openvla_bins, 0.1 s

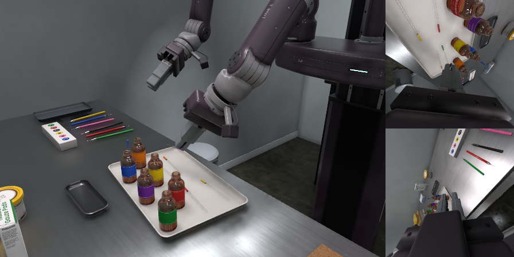R -113 -128 904, -58 77 -28, -1 34 94, 14. L -23 30 710, -58 65 50, -82 -42 -40, 3. Camera 1252, -1 -92 -40

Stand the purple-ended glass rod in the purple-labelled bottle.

127 124 126 119 136 124 37 126 125 124 114 131 133 0
